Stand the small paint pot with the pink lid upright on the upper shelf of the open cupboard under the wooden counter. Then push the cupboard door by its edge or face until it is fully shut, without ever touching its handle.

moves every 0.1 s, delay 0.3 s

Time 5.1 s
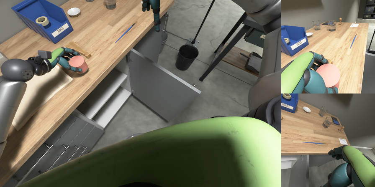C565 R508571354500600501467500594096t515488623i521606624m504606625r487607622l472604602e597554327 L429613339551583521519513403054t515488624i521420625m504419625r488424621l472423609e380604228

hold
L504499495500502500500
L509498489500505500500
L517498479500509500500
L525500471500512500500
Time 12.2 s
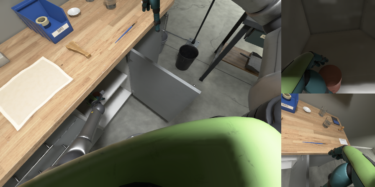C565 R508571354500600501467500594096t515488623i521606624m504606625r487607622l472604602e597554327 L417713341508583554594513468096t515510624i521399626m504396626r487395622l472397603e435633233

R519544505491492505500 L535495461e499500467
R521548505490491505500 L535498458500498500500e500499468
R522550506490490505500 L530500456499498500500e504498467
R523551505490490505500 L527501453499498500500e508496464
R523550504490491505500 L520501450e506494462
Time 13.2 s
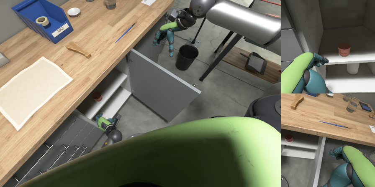C565 R525614357491594468440521577096t515488623i521606624m504606625r487607622l472604602e618566308 L446705297504585553596512473096t515510623i521400626m504396626r487395622l472397603e439633192

R517545502491491504500 L491500448499498500500
R513536502493493503500 L491499453
R508525502495495502500 L492500465
R504514501498497501500 L494500479500499500500
R501506501 L497500490
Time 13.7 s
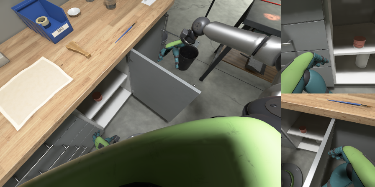C565 R536641358491585448426529560096t515488623i521606624m504606625r487607622l472604602e615574307 L444706268503586552597511476096t515510623i521400626m504396626r487395622l472397603e437624171

R501502500500500500500
R500500500
hold
hold
R499500497
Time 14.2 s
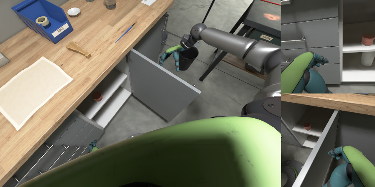C565 R539648358492582443422530555096t515488623i521606624m504606625r487607622l472604602e612579309 L442706257503586551597510478096t515510623i521400626m504396626r487395622l472397603e435619164

R498501493501499501500
R496503487502499502500
R493505481503498504500
R488506474505497506500
R484507470506497506500
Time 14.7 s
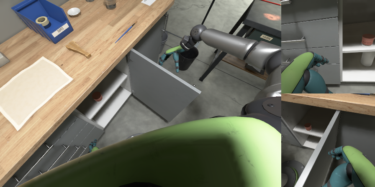C565 R538648356491582444421529555096t515488623i521606624m504606625r487607622l472604602e613578308 L442706257503586551597510478096t515510623i521400626m504396626r487395622l472397603e435619164

R477510464505496507500i503499501
R473511462505495508500e505502492
R470510466505495508500i504497501
R468510471505496508500
R464510473505496508500i501502500
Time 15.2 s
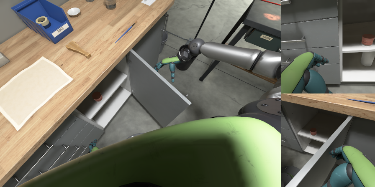C565 R530652341484586452416514553096t515488623i519607624m504606625r487607622l472604602e619578301 L442706257503586551597510478096t515510623i521400626m504396626r487395622l472397603e435619164

R463510477505496508500i500504499
R459510481506497509500
R457510485506497509500
R455509489505497508500
R453510492505496508500e472526508
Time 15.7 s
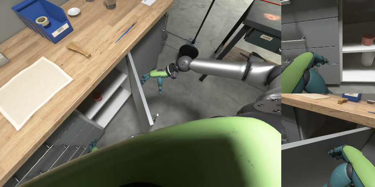C565 R511657326474587459412496547096t515488623i521605624m504606625r487607622l472604602e616585300 L442706257503586551597510478096t515510623i521400626m504396626r487395622l472397603e435619164

R455510496505497508500i501502499
R459508501504497507500
R465507503504498506500
R470506505503498506500
R476506505503498505500
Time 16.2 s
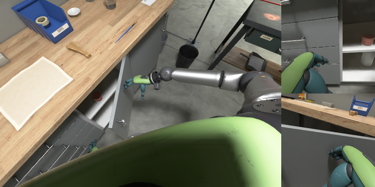C565 R486662322462586465411478540096t515488623i521606624m504606625r487607622l472604602e603599303 L442706257503586551597510478096t515510623i521400626m504396626r487395622l472397603e435619164

R480505505503499504500
R483504505502499504500
R486504504501499503500
R487503504501499503500
R488503504502499503500
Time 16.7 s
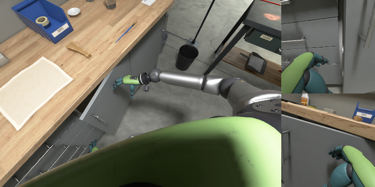C565 R471665325456584468413467536096t515488623i521606624m504606625r487607622l472604602e590609303 L442706257503586551597510478096t515510623i521400626m504396626r487395622l472397603e435619164

R489503504502500503500
R489502505501500502500
R491502504501499502500
R493502504
hold
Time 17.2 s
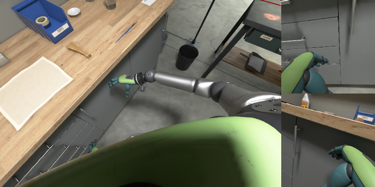C565 R464667327451582470414461534096t515488623i521606624m504606625r487607622l472604602e583614301 L442706257503586551597510478096t515510623i521400626m504396626r487395622l472397603e435619164

hold
R500500500
hold
R501500499
R509497494
R518494488e522493496
R527492482e532489493
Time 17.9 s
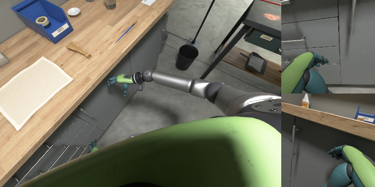C565 R461667328450581470414460532096t515488623i521606624m504606625r487607622l472604602e580616301 L442706257503586551597510478096t515510623i521400626m504396626r487395622l472397603e435619164

R531491479e536488489
R528492480e531489489
R521493485
R511496492
hold
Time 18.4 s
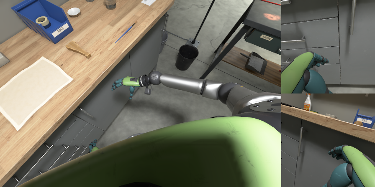C565 R472664321450581470414460533096t515488623i521606624m504606625r487607622l472604602e592612298 L442706257503586551597510478096t515510623i521400626m504396626r487395622l472397603e435619164

hold
hold
hold
hold
hold
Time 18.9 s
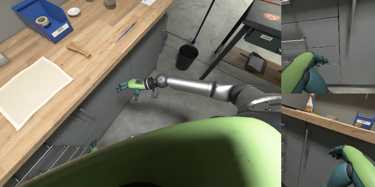C565 R478662317450581470414460533096t515488623i521606624m504606625r487607622l472604602e598609296 L442706257503586551597510478096t515510623i521400626m504396626r487395622l472397603e435619164

hold
hold
hold
hold
hold
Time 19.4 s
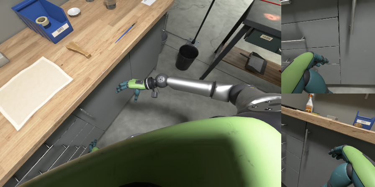C565 R478662317450581470414460533096t515488623i521606624m504606625r487607622l472604602e598609296 L442706257503586551597510478096t515510623i521400626m504396626r487395622l472397603e435619164

done
